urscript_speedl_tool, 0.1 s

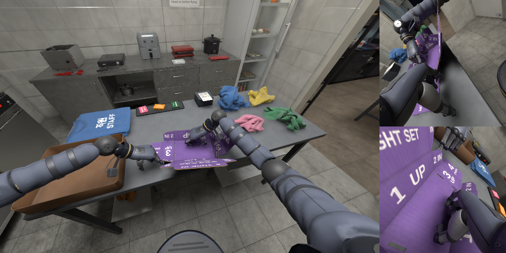R 36 580 445, 0 100 2, -100 0 -9, 29, tips 16 16 107, 16 77 107, 6 44 74, -10 40 66, -21 39 60. L -175 550 306, 12 99 4, -95 13 -28, 58, tips 15 5 125, 15 -93 127, 6 -44 74, -10 -40 66, -21 -39 59. Base. Camera 1419, 0 69 72, 100 0 0

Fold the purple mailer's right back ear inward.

speedl(in_tool([0.000, 0.000, 0.000, 0.00, 0.00, 0.00]), a=5) # right
rq_move(166) # right
set_thumb([0.000, 0.000, 0.000]) # right
set_index([0.000, 0.000, 0.000]) # right
set_middle([0.000, 0.000, 0.000]) # right
set_ring([0.000, 0.000, 0.000]) # right
set_little([0.000, 0.000, 0.000]) # right
speedl(in_tool([-0.097, -0.036, -0.002, 0.01, -0.03, 0.00]), a=5) # left
rq_move(97) # left
set_thumb([0.000, 0.000, 0.000]) # left
set_index([-0.001, -0.019, -0.009]) # left
set_middle([0.000, 0.000, 0.000]) # left
set_ring([0.000, 0.000, 0.000]) # left
set_little([0.000, 0.000, 0.000]) # left
set_base([0.000, 0.000, 0.00])
